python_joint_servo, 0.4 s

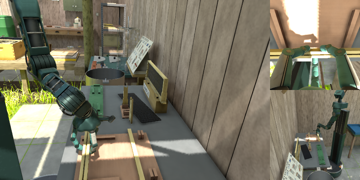R joints 92 21 69 36 -107 68, 129 -383 62, -1 0 -100, -90 -44 1, 33, tips 0 -26 152, 22 13 153, -21 12 154. Torso joints 832. Base. Camera -162 -922 554, 65 66 -38, 73 -68 5
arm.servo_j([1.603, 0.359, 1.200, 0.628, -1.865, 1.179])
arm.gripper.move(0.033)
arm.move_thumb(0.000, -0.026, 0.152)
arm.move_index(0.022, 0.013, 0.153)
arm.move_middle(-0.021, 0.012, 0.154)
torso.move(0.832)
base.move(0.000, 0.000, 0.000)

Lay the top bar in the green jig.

arm.servo_j([1.533, 0.232, 1.420, 0.661, -1.896, 1.296])
arm.gripper.move(0.019)
arm.move_thumb(0.000, -0.021, 0.151)
arm.move_index(0.016, 0.009, 0.151)
arm.move_middle(-0.008, 0.005, 0.148)
